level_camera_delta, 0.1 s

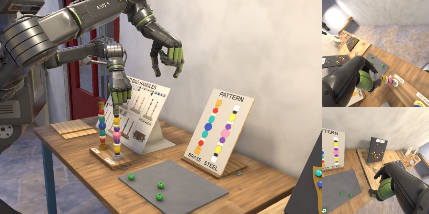R 19 147 864, -1 100 0, 97 1 -24, 20, tips 15 22 125, 15 72 125, 6 43 73, -10 40 66, -21 39 59. L -158 324 1097, 2 100 1, -28 0 96, 8, tips 16 -31 124, 16 -62 125, 6 -45 63, -10 -42 56, -22 -42 51. Base. Camera 547, 0 27 96, 100 -2 0

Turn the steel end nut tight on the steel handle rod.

R500500500t500500500i500500500m500500500r500500500l500500500 L501500499500543501492t500485496i502510496m500500500r500500500l500500500 B500500500
